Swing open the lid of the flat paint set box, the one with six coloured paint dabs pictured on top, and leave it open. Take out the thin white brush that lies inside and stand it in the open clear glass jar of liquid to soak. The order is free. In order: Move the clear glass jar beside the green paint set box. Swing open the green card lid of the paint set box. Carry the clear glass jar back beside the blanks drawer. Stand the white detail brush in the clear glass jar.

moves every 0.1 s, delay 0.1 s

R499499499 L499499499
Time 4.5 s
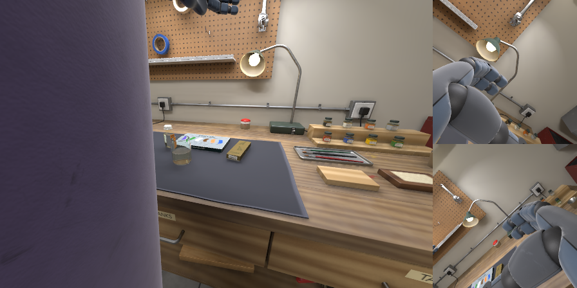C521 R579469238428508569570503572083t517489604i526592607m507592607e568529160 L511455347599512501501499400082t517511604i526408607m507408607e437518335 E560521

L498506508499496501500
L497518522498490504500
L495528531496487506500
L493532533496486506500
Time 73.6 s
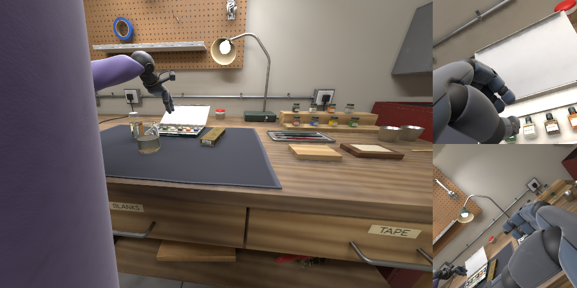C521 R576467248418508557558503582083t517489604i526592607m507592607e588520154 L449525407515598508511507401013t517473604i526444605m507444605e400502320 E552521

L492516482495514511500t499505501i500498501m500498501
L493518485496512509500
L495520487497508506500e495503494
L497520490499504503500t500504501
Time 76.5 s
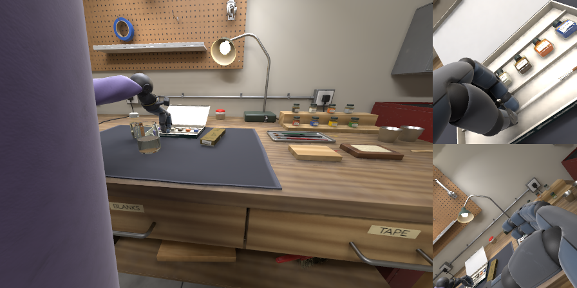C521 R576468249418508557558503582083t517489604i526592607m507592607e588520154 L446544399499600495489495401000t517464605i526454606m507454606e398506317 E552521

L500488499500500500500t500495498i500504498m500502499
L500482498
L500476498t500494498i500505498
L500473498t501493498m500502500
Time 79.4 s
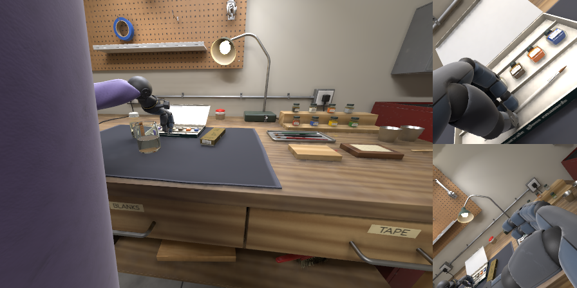C521 R576467249418508557558503582083t517489604i526592607m507592607e588520154 L448543398501600507485507401000t517467606i526453606m507453606e397509314 E552521

Lt501493497i500503498m500502499
Lt501494498i500503498m500501499
Lt500495499i500504499
Li500503499m500501500
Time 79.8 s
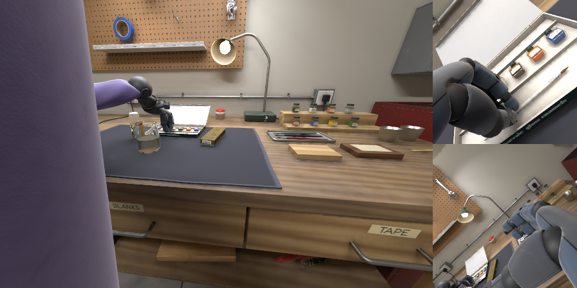C521 R576467249418508557558503582083t517489604i526592607m507592607e588519154 L448544398501600507485507401000t517464605i526455606m507455606e397509314 E552521

L499498499
L499496499
L499494499
L500492499t501495498i500504498m500502499
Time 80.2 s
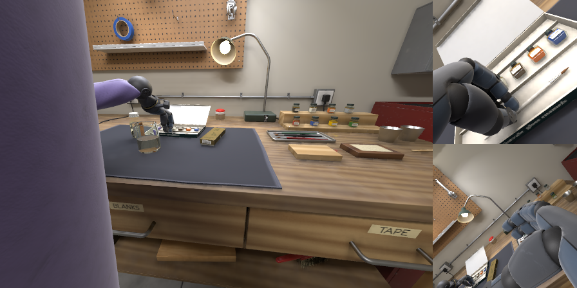C521 R576467249418508557558503582083t517489604i526592607m507592607e588519154 L448543398501600507486507401000t517464605i526455606m507455606e397509314 E552521

L500489498t501494498
L500488498t501493497i500505498m500502499
Lt501493497i500506498m500503499
Lt501492497i500506497
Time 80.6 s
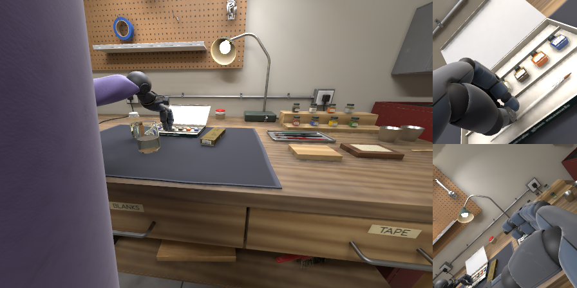C521 R576467248418508557558503582083t517489604i526592607m507592607e588519154 L448539398501600507485507401000t517463605i526455606m507455606e396508314 E552521

Lt501491497i500507497
Lt501490496
L500498499t501493497i500505497m500502499
L502500499501498500500t501497499i500502499m500499500
L504502499501496500500t500504500i500496500m500495500
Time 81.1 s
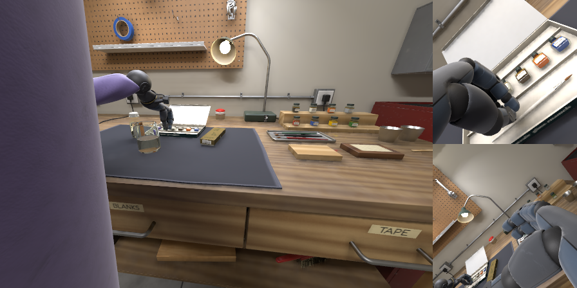C521 R576467248418508557558503582083t517489604i526592607m507592607e588519154 L449540398501600507487507401000t517463605i526455606m507455606e397508315 E552521

L504504498501496499500t500509501i500493501m500493501
L502505498i500493501m500493501
L501505498500499500500
L500504499
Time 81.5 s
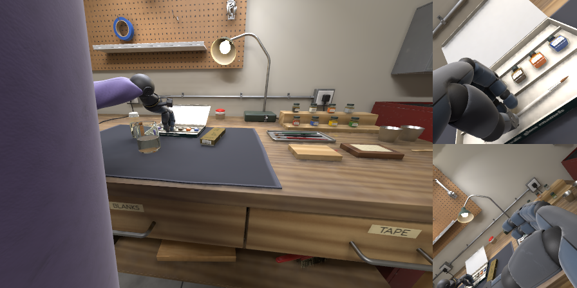C521 R575467248418508557558503582083t517489604i526592607m507592607e588519154 L450542398501600508490508401008t517471605i526448607m507448607e398510315 E552521

L499503499
L499502499
hold
Lt500501500
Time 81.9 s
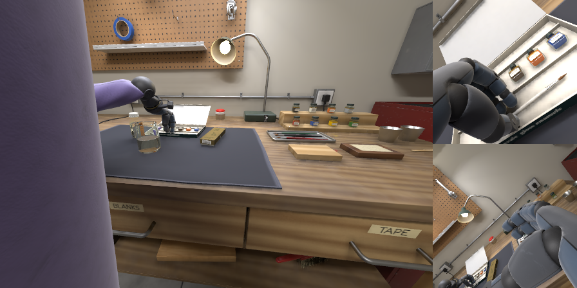C521 R576467248418508557558503582083t517489604i526592607m507592607e588519154 L450543398501600508491508401009t517471605i526447607m507447607e398510315 E552521

hold
hold
Lt500496501i500504500m500504500
Lt500494501
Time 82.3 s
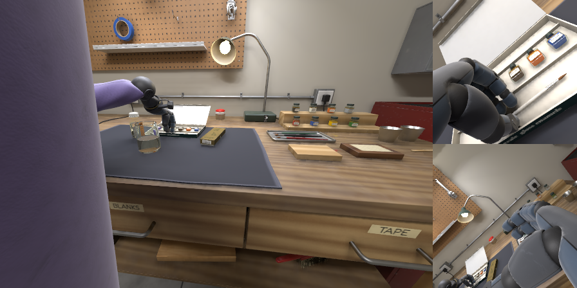C521 R576467248418508557558503582083t517489604i526592607m507592607e588519154 L450543398501600508491508401006t517471606i526449607m507449607e398510315 E552521

Lt500494500
hold
hold
hold
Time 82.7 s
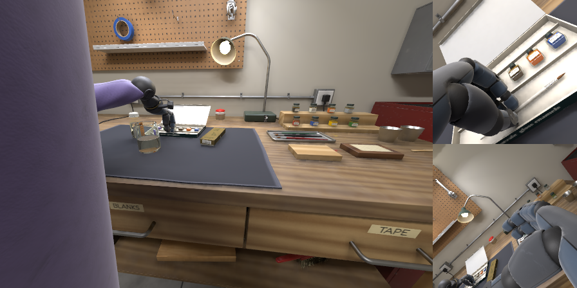C521 R576467249418508557558503582083t517489604i526592607m507592607e588520154 L450543398501600508491508401000t517466606i526451607m507451607e398510315 E552521

hold
hold
hold
Lt500502500
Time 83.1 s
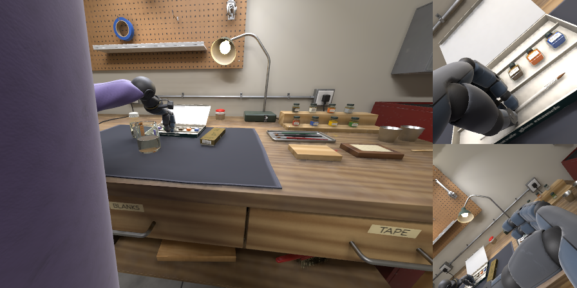C521 R576467249418508557558503582083t517489604i526592607m507592607e588519154 L450543398501600508491508401000t517466606i526451607m507451607e398510315 E552521

Lt499504500
Lt499507500
Lt498509499
Lt498510500
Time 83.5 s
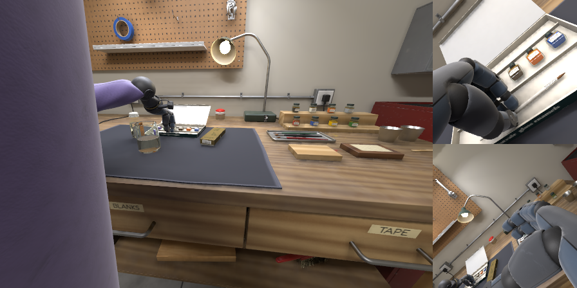C521 R576467249418508557558503582083t517489604i526592607m507592607e588519154 L450543398501600508491508401002t516469605i526451607m507451607e398510315 E552521

Lt498509501
Lt499505502
hold
hold
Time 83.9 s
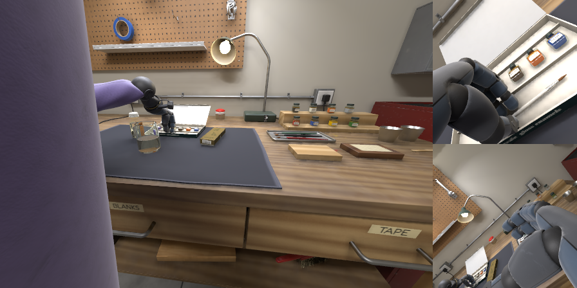C521 R576467248418508557558503582083t517489604i526592607m507592607e588519154 L450543398501600508491508401006t516473605i526451607m507451607e398510315 E552521

hold
hold
L499499498
L499497498
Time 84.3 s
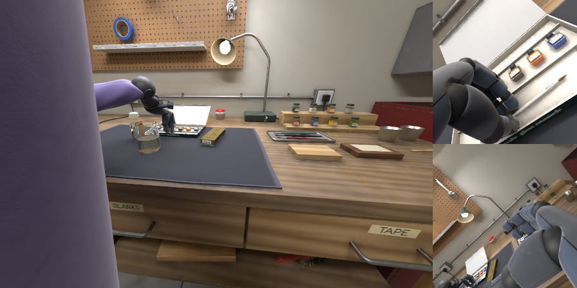C521 R576467249418508557558503582083t517489604i526592607m507592607e588519154 L450543398501600508491508401006t516473606i526451607m507451607e398510315 E552521

L500494498
L500491499
L500489499t500503501
L500489499
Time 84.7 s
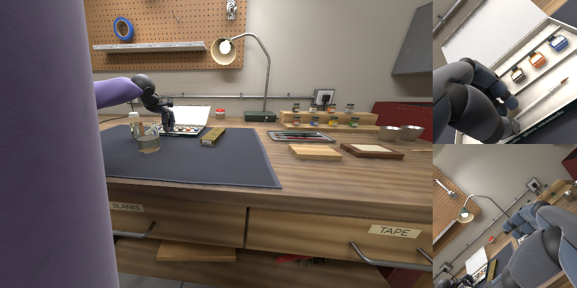C521 R576467248418508557558503582083t517489604i526592607m507592607e588519154 L450541398501600508491508401009t515476606i526451607m507451607e398509315 E552521

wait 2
L499498498
hold
L500498499
L500498499
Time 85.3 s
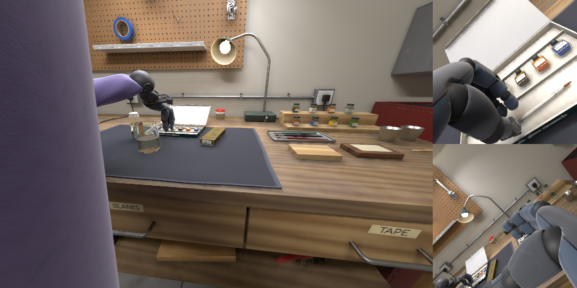C521 R576467248418508557558503582083t517489604i526592607m507592607e588519154 L450539398501600508491508401010t515477607i526451607m507451607e397508315 E552521

Lt502495499i500497500m500497500
L499501498496500500500
L499503497493501501500
L499504498494501501500
L499505498
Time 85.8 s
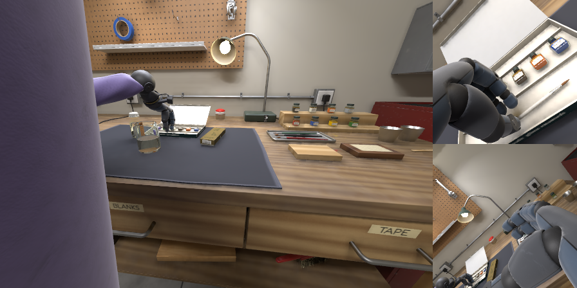C521 R576467249418508557558503582083t517489604i526592607m507592607e588519154 L450541397500600501490501401009t517473606i526448607m507448607e398507317 E552521

L499506498499500500500
L500505498499500500500
L500502499
hold
